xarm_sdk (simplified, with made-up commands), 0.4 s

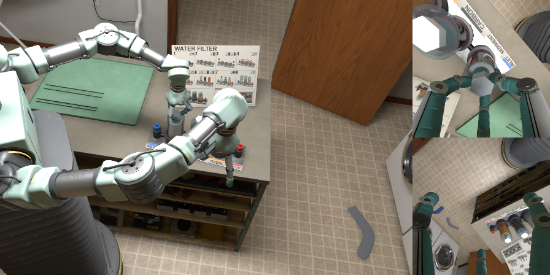R 600 -286 434, 0 0 -100, 0 100 0, 142, tips 0 -82 147, 71 41 147, -71 41 147. L 627 143 183, 0 -1 -100, -74 -67 1, 31, tips 0 23 146, 15 -16 146, -25 -7 147. Base. Camera 249 -823 1321, 31 55 -78, 92 -38 9
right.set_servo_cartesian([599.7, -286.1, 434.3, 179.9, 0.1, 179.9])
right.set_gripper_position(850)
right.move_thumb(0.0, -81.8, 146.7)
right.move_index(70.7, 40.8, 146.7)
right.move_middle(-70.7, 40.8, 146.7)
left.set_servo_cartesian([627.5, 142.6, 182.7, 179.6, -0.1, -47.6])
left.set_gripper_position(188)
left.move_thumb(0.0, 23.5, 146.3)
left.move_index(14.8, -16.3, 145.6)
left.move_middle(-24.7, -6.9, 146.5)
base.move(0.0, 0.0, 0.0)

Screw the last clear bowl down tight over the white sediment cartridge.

right.set_servo_cartesian([599.4, -285.4, 434.5, 179.9, 0.1, 179.9])
left.set_servo_cartesian([626.9, 143.6, 183.2, 179.6, -0.2, -48.2])
left.set_gripper_position(243)
left.move_thumb(0.0, 28.4, 146.5)
left.move_index(20.2, -18.3, 145.9)
left.move_middle(-29.1, -9.9, 146.7)
base.move(0.1, 0.1, 0.0)
